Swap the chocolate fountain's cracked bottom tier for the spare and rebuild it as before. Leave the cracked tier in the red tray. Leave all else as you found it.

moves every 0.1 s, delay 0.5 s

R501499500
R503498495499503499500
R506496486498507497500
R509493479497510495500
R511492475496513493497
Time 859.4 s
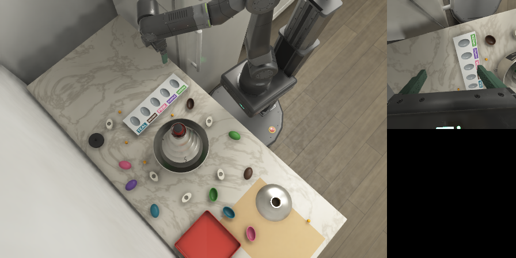C572 R463750419500600500559500419110e549659412

R512492474495515492500
R511492475495516492496
R511492477495516492500
R510493478495516491500
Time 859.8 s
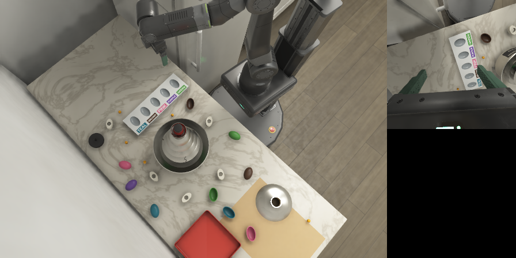C572 R465748414504600497551495414110e550659411

R510492479495516492500
R510492480495515492500
R509492480495515492500
R508492480495516492497
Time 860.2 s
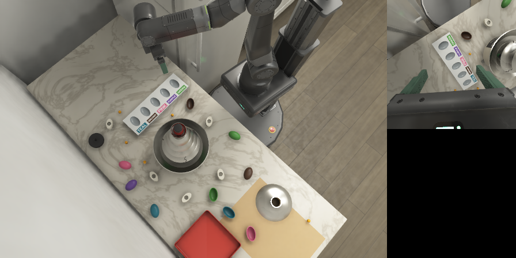C572 R470745403514598488527484405106e550659410

R509492481495516492500
R509492482494516492500
R508492482494516492500
R508491482495515492500
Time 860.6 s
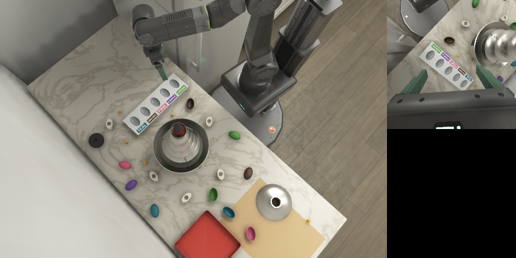C572 R474742394522594476501475403106e550659409

R508491481495515492500
R508492481495516492500
R507493482495516492500
R507492482495516492497
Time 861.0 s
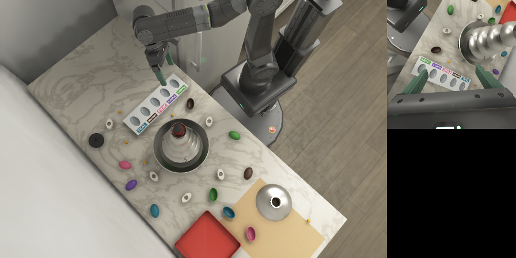C572 R477738386526589462474469409103e551658410

R507492482495515493497
R507492482495515493500
R507493481495516492500
R506493481495516492500
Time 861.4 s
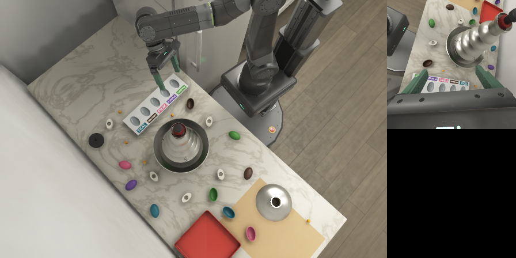C572 R480735377526582450449468420103e554658410

R506493481495516492500
R506494481495516492500
R506494480495515493500
R506494480495515492497
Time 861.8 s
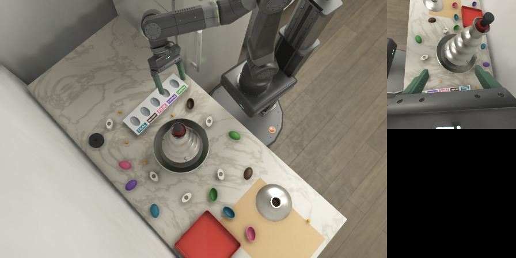C572 R483732369522575438428470438100e558657411

R505494479495516492500
R504495478495516492500
R505496478495516492500
R505497477495516493500
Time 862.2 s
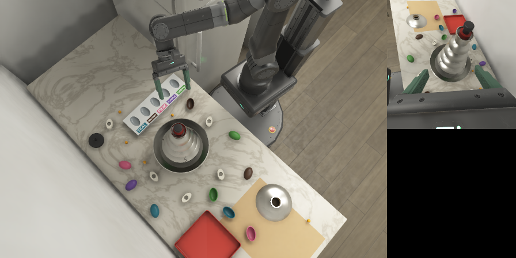C572 R485729360514568428412476459100e564656412

R504498475495515493500
R504498473495515492497
R503500475496514493500
R502501479497511495500
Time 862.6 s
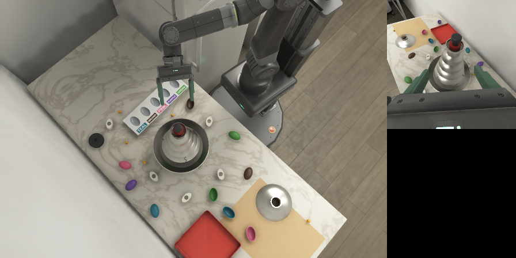C572 R487727351504561421402486484097e570656413

R501501486498507497500
hold
hold
hold
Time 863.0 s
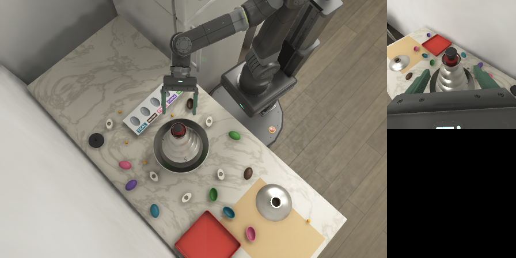C572 R488727339492556417400497507094e575656414

hold
R499505493500500500491
R498511486500500500482
R498514483
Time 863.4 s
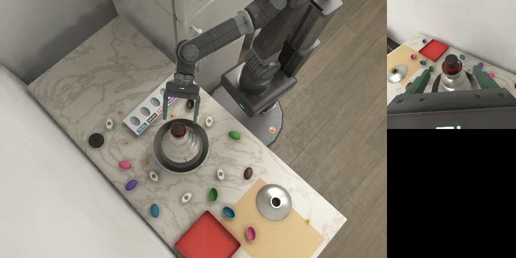C572 R489727336488555417401500514094e575656415

R498513484500500500481
R498509488
R499505493
R500502497
hold
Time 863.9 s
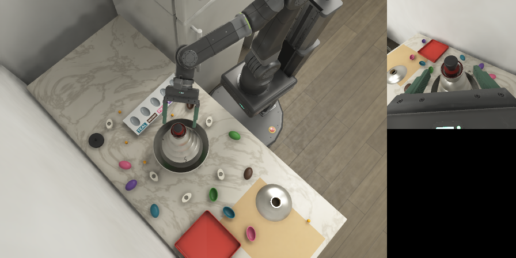C572 R488731331489555417401500514093e571656412

hold
R500500501499500500474
hold
R500500500500500500500
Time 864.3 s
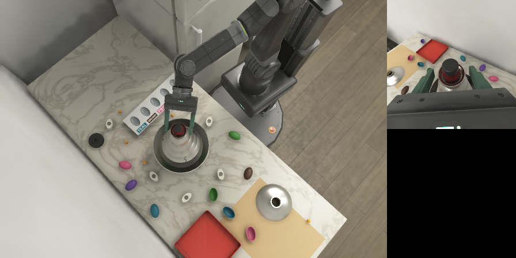C572 R487734327489555417401500514075e568656410

R501499500
hold
hold
hold
hold
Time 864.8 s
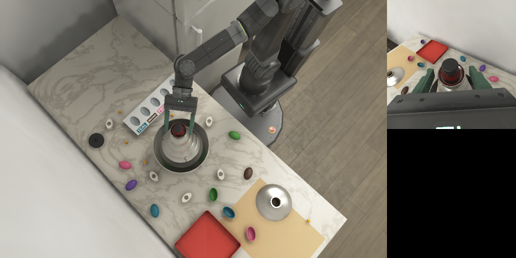C572 R487734327489554417401500514074e568656410

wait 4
R501486501
R501473501
R501466501
R499467500
R489473499500501500500
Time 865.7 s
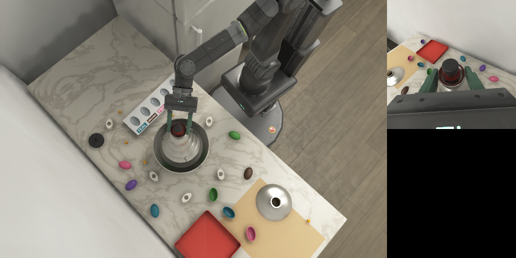C572 R487734327489554417401500514056e568656410

R476483499
R461493499500502500500
R451501499500503500500
R451513500499504500500
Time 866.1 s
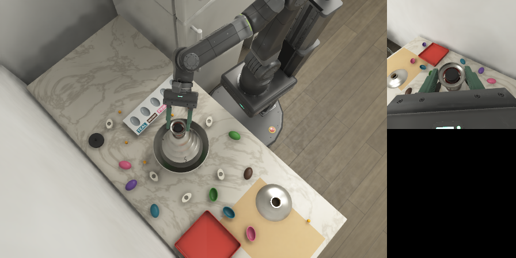C572 R487721327489555417401500514056e573656413

R455525500499504501500
R460534500500504501500
R465540500500505500500
R469543500500505500500
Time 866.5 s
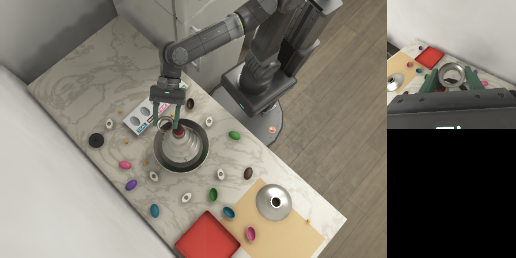C572 R471717327487555418401500516056e563656408

R471544500500505501500
R471544500500505501500
R472544500500504500500
R472544501500504500500
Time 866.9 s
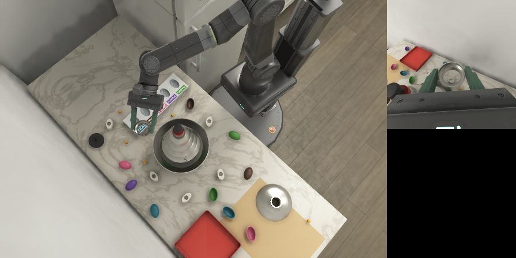C572 R453731327481554418403500523056e546660401

R471543501500505500500
R470542501500505500500
R469542500500504500500
R468542500500504501500
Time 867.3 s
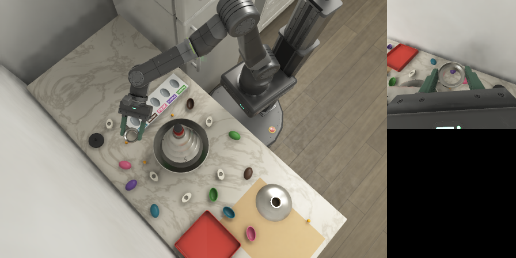C572 R439751326476554420404500529056e529667396

R468541501500504501500
R469541501500504500500
R471541500500504500500
R479538500
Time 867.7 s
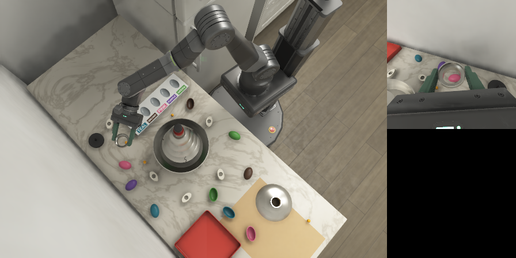C572 R425771326471555422406500535056e513678391

R488535500
R496532501500501500500
R500528500
R501518500
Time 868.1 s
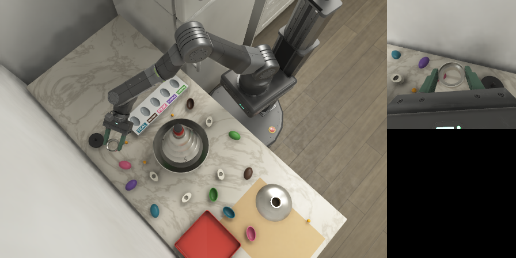C572 R411790327466555423409500540056e498693388

R501509500
hold
hold
R502499500
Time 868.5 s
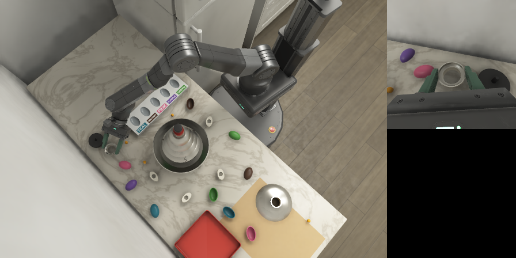C572 R407805327465555424409500542056e490703387

hold
R501499500500500501521
hold
hold
hold
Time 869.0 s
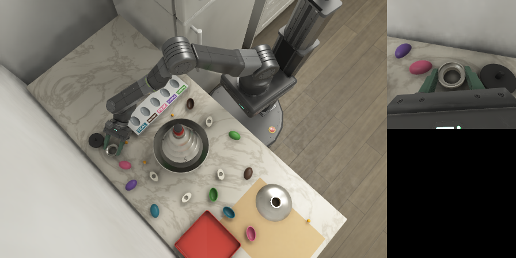C572 R407808327465555424409500542056e489704387

hold
hold
hold
hold
R503486504
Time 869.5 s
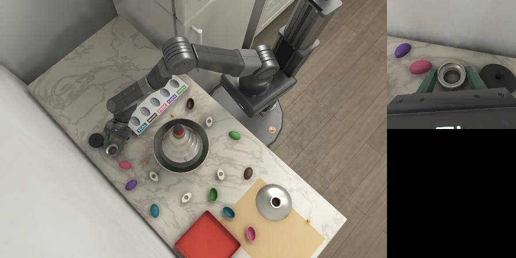C572 R407808327465554424409499542077e489704387

R506472509500500500493
R512462511500499500500
R520460511500498500500
R528459512500497500500
R533460513500497500500
R536462513500496500500
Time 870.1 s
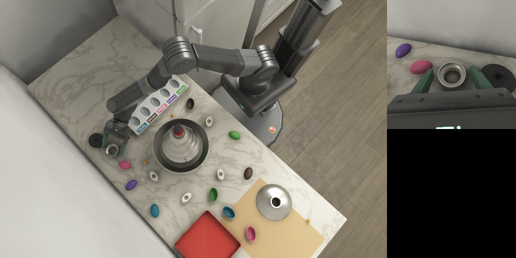C572 R408804328465554424409500542077e492700388

R539464513500495500500
R540465513500495500500
R540466513500495500500
R541467513500495499500
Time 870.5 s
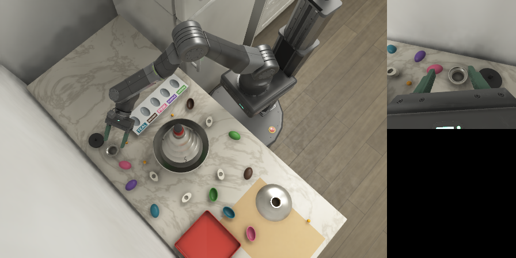C572 R418786333467554423408500539070e504685393

R542467513500495499500
R542468513500495500500
R543469512500495500500
R544469510500495500500
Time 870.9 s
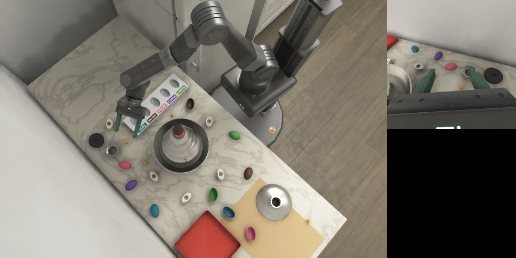C572 R434770339472554421406499533070e520672399

R544469508500495500500
R545469502500495500500
R545471496500495500500
R542474486500496500500
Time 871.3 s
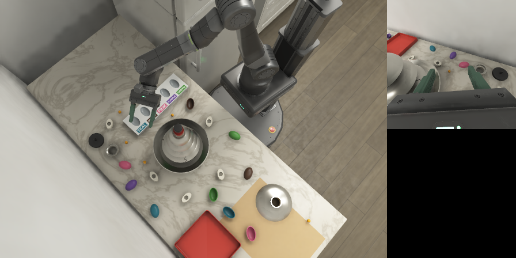C572 R453756345478554419404500526070e539662405

R538479477500496499500
R528487471500497499500
R517495469500498500497
R508503471500498500500
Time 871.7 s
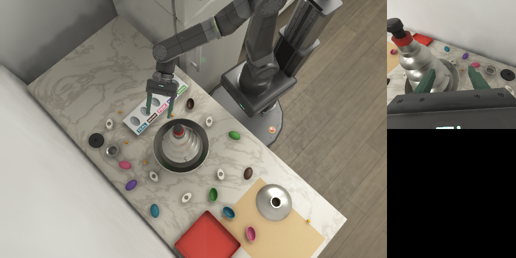C572 R472743347483554418402499520070e561657410

R501509477
R498509485
R499505492
R500502496
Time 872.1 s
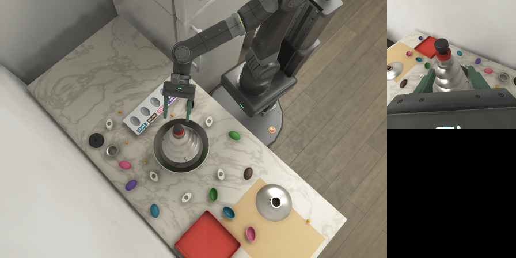C572 R487735337487555417401500515070e571656412

hold
hold
R501500501500500500472
hold
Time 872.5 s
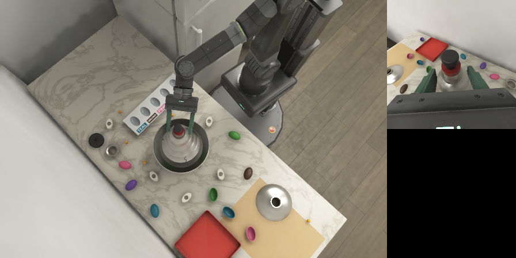C572 R487739328489555417401500514067e566656409

hold
hold
hold
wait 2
R500499500500500500492
